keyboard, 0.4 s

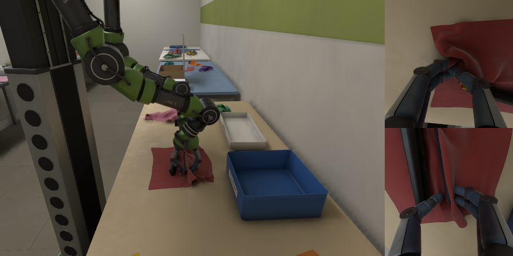R -22 503 768, 0 100 0, 100 0 5, 21, tips 0 -20 145, 12 18 146, -12 19 146. L -33 508 947, 0 100 0, 17 0 -99, 0, tips 0 6 143, 12 -1 147, -12 2 144. Base. Camera 524, 0 40 91, 100 0 0

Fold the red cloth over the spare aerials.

R> x21 thumb 0 26 -11 index 0 -21 -8 middle 0 -22 -7
